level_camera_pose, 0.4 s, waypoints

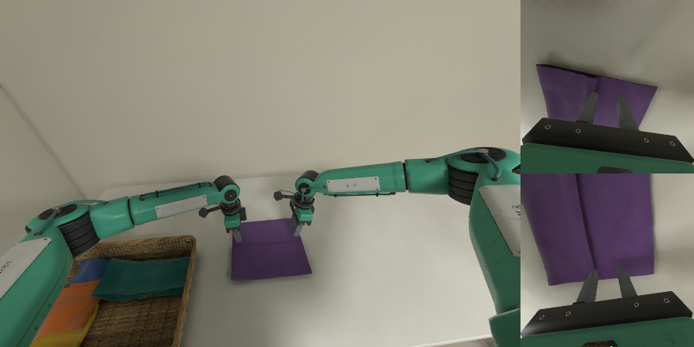R 131 594 454, -13 99 -10, -12 9 99, 34. L -82 596 431, 12 99 -9, -9 10 99, 34. Base. Head -5 36. Camera 646, 0 59 81, 100 0 0
R533649364487599490488509599034 L479649358512599491491510599034 B500500500 E500500

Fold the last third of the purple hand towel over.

R533648364487599490488508599034 L480648359512599492491509599034
